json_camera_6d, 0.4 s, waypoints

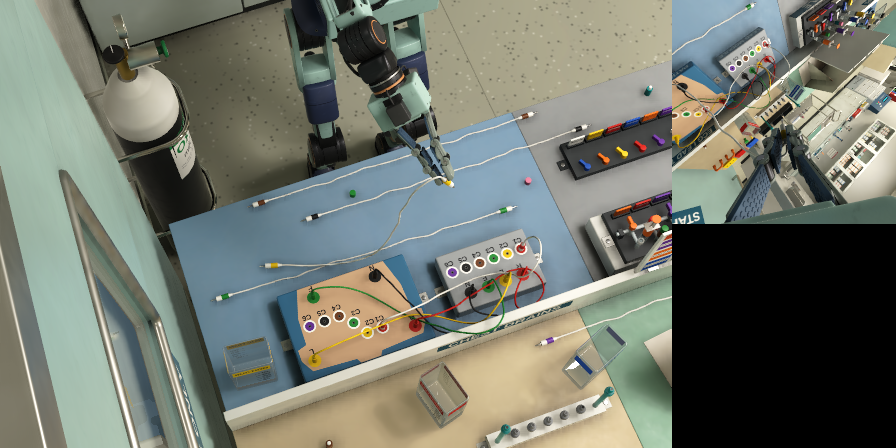R 192 -96 1747, 52 79 33, 84 -40 -38, 10. Base. Camera 2838, -2 -39 -92
{"arm": {"position": [0.192, -0.096, 1.747], "rotation": [0.165, -0.470, 0.867, 0.837, -0.398, -0.376], "gripper": 0.010}, "base": [0.000, 0.000, 0.000]}

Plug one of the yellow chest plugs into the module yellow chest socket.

{"arm": {"position": [0.297, -0.027, 1.852], "rotation": [-0.108, -0.424, 0.899, 0.940, -0.338, -0.047], "gripper": 0.000}, "base": [0.000, 0.000, 0.000]}
